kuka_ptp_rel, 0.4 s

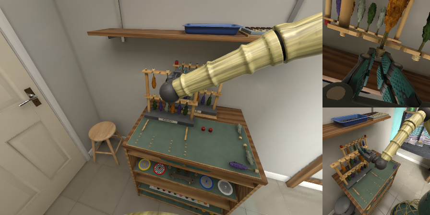R joints 132 14 54 118 -150 -88 124, 794 48 399, 99 -13 0, 13 99 -1, 16. Torso joints 645. Camera 135 19 648, 78 17 -60, 21 -98 0

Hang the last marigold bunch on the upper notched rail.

PTP_REL {A1 -0.29, A2 -0.09, A3 -0.28, A4 -1.24, A5 -0.29, A6 0.98, A7 -0.32}
GRIP(14.2)
